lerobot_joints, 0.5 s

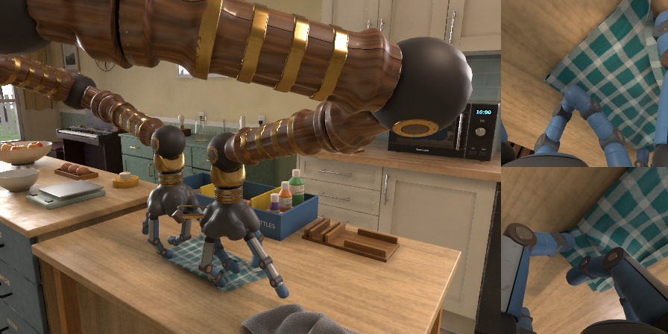R joints 53 80 -119 127 62 -74 85, 487 -188 17, 2 0 -100, 100 -7 2, 93, tips 0 -31 176, -17 0 150, 0 82 179, -146 0 158. L joints 28 77 -113 117 66 -76 -89, 496 8 18, 2 0 -100, 100 -7 2, 118, tips 0 115 178, 139 0 161, 1 -22 178, 17 0 149. Torso joints 413. Base. Camera -70 -678 437, 77 60 -23, 61 -79 0
{"right_j1.pos": 52.7, "right_j2.pos": 80.1, "right_j3.pos": -118.8, "right_j4.pos": 126.7, "right_j5.pos": 62.4, "right_j6.pos": -73.7, "right_j7.pos": 84.9, "right_grip.pos": 48, "right_thumb_x.pos": 0.0, "right_thumb_y.pos": -30.6, "right_thumb_z.pos": 175.9, "right_index_x.pos": -17.3, "right_index_y.pos": -0.1, "right_index_z.pos": 149.5, "right_middle_x.pos": 0.4, "right_middle_y.pos": 81.9, "right_middle_z.pos": 179.0, "right_ring_x.pos": -145.9, "right_ring_y.pos": -0.2, "right_ring_z.pos": 157.6, "left_j1.pos": 27.7, "left_j2.pos": 77.4, "left_j3.pos": -113.1, "left_j4.pos": 117.0, "left_j5.pos": 66.5, "left_j6.pos": -75.9, "left_j7.pos": -89.2, "left_grip.pos": 60, "left_thumb_x.pos": 0.0, "left_thumb_y.pos": 115.4, "left_thumb_z.pos": 177.8, "left_index_x.pos": 139.1, "left_index_y.pos": 0.1, "left_index_z.pos": 161.0, "left_middle_x.pos": 0.5, "left_middle_y.pos": -21.8, "left_middle_z.pos": 177.7, "left_ring_x.pos": 17.0, "left_ring_y.pos": -0.2, "left_ring_z.pos": 149.5, "t1.pos": 412.9, "forward.pos": 0.0, "left.pos": 0.0, "turn_left.pos": 0.0}

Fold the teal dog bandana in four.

{"right_j1.pos": 52.5, "right_j2.pos": 80.0, "right_j3.pos": -118.7, "right_j4.pos": 126.1, "right_j5.pos": 63.3, "right_j6.pos": -73.7, "right_j7.pos": 84.3, "right_grip.pos": 62, "right_thumb_x.pos": 0.0, "right_thumb_y.pos": -49.6, "right_thumb_z.pos": 179.4, "right_index_x.pos": -17.4, "right_index_y.pos": -0.1, "right_index_z.pos": 149.5, "right_middle_x.pos": 0.4, "right_middle_y.pos": 92.4, "right_middle_z.pos": 180.0, "right_ring_x.pos": -145.7, "right_ring_y.pos": -0.2, "right_ring_z.pos": 157.7, "left_j1.pos": 27.7, "left_j2.pos": 77.3, "left_j3.pos": -113.3, "left_j4.pos": 117.0, "left_j5.pos": 66.1, "left_j6.pos": -75.8, "left_j7.pos": -89.1, "left_grip.pos": 62, "left_thumb_x.pos": 0.0, "left_thumb_y.pos": 115.7, "left_thumb_z.pos": 177.6, "left_index_x.pos": 138.9, "left_index_y.pos": 0.1, "left_index_z.pos": 161.4, "left_middle_x.pos": 0.3, "left_middle_y.pos": -24.6, "left_middle_z.pos": 179.3, "left_ring_x.pos": 17.2, "left_ring_y.pos": -0.2, "left_ring_z.pos": 149.2, "t1.pos": 412.6, "forward.pos": 0.0, "left.pos": 0.1, "turn_left.pos": 0.0}
